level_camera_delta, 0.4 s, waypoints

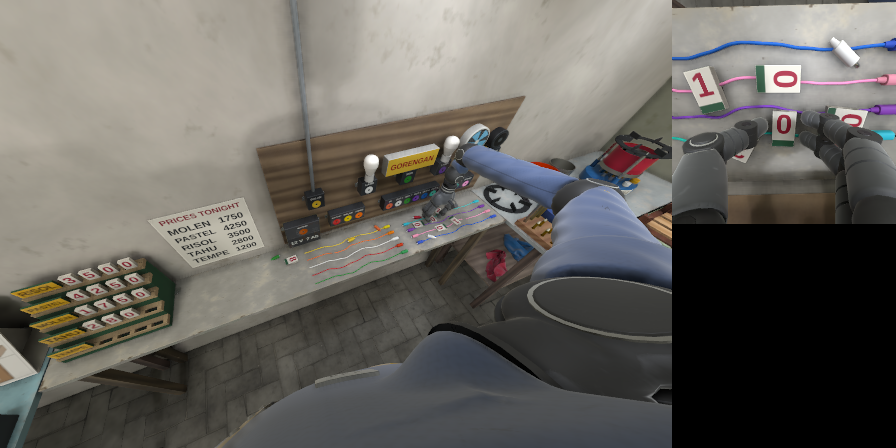R 503 852 788, -1 100 0, -96 -1 -28, 42, tips 0 -33 177, 15 31 178, -15 32 178. Base. Head -21 49. Camera 884, 0 76 66, 100 0 0

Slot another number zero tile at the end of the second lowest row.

R501512500500500500492t500506499i500496499m500496499 B500500500
